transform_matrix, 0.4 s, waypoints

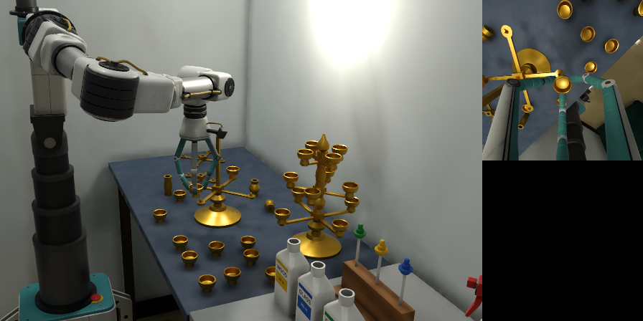R 359 -324 138, 0 0 -100, -98 -18 0, 32, tips 0 -22 198, 20 12 199, -19 11 199. Base. Camera -6 -1597 719, 34 87 -35, 93 -35 2
matrix: 0.181 -0.983 0.000 0.359 -0.983 -0.181 0.003 -0.324 -0.003 -0.001 -1.000 0.138; gripper: 0.032; thumb: 0.000 -0.022 0.198; index: 0.020 0.012 0.199; middle: -0.019 0.011 0.199
base: 0.000 0.000 0.000

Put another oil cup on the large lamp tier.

matrix: 0.182 -0.983 0.005 0.373 -0.983 -0.182 0.002 -0.326 -0.001 -0.005 -1.000 0.141; gripper: 0.018; thumb: 0.000 -0.014 0.196; index: 0.006 0.005 0.195; middle: -0.007 0.004 0.194
